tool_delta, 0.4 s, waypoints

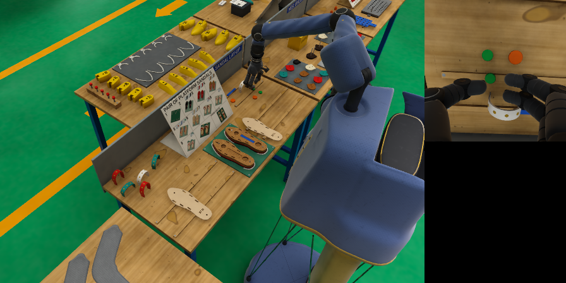R 257 1432 1747, -1 100 -1, -61 -1 -79, 27, tips 0 -26 158, 15 24 160, -15 24 160. Base. Camera 1484, 0 74 67, 100 0 0

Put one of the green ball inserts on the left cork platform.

R494491514501499500501t500500500i500500500m500500500 B500500500
